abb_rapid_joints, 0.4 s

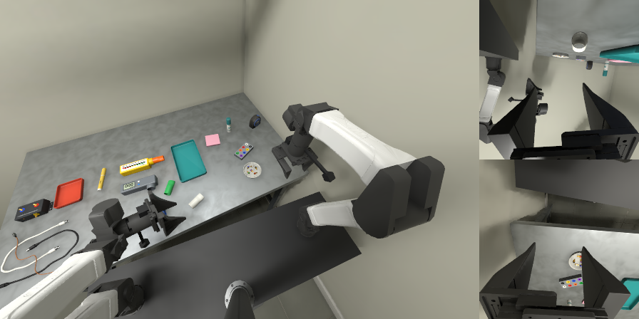R joints -4 -15 118 74 91 -8, 230 -323 171, 5 -3 -100, -7 100 -3, 75. L joints 10 -25 167 -17 33 -19, 259 127 104, 29 -91 -31, 91 36 -20, 75. Camera 21 -24 695, 53 -19 -83, -34 -94 0
T_ROB_R: MoveAbsJ [-4.2,-15.2,118.4,73.9,91.3,-8.2], vmax, fine, tool0;
T_ROB_R: g_MoveTo 75.0;
T_ROB_L: MoveAbsJ [9.9,-24.7,167.2,-16.8,32.6,-19.0], vmax, fine, tool0;
T_ROB_L: g_MoveTo 75.0;

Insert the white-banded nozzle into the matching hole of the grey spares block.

T_ROB_R: MoveAbsJ [7.0,-5.9,119.0,58.2,91.9,-2.9], vmax, fine, tool0;
